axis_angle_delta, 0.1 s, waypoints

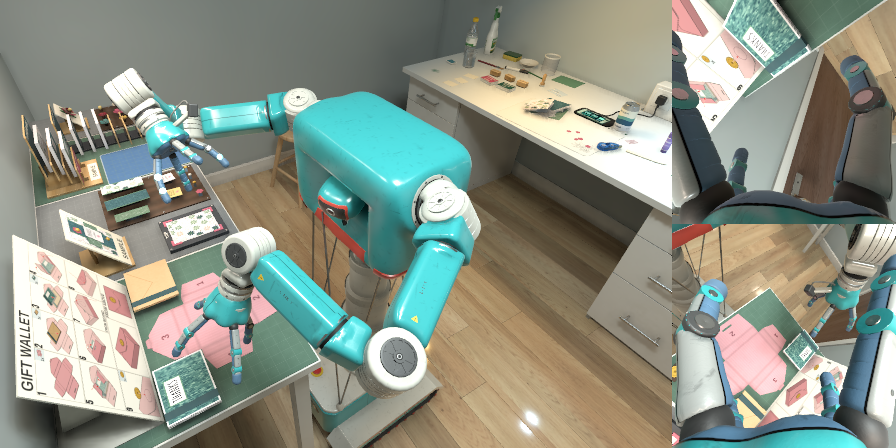R 417 -77 385, -21 71 -67, 98 17 -13, 125, tips 0 -70 124, 94 0 111, 0 69 124, -94 0 111. L 519 172 198, 47 0 -88, -88 3 -47, 125, tips 0 69 124, 95 0 109, 0 -69 124, -95 0 109. Base. Camera 587 665 881, -43 -62 -66, -82 57 0

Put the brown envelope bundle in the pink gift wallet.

right position: 2.6 -2.9 -3.8; rotation: -0.98 -0.15 -0.15 4.7; gripper: 11.9; thumb: 0.0 0.1 0.0; index: 0.2 0.0 -0.1; middle: 0.0 0.1 0.0; ring: -0.3 0.0 -0.3
left position: 2.1 -1.8 -2.8; rotation: 0.02 1.00 -0.03 5.0; gripper: 11.7; thumb: 0.0 -0.1 0.0; index: 0.1 0.0 -0.1; middle: 0.0 0.1 0.0; ring: -0.1 0.0 -0.1
base: 0.0 0.0 0.0
